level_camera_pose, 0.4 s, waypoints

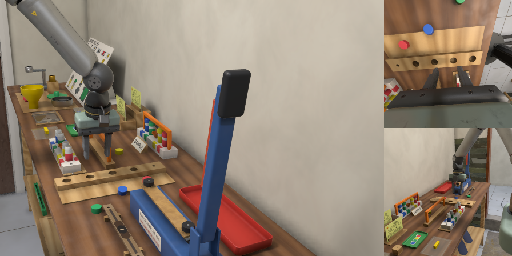R -245 443 1029, -8 99 14, -89 -1 -46, 46. Base. Camera 537, 2 33 94, 100 -5 0
R439611507492599514411499454046 B500500500

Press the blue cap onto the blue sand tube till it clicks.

R460620490487596525412500453046
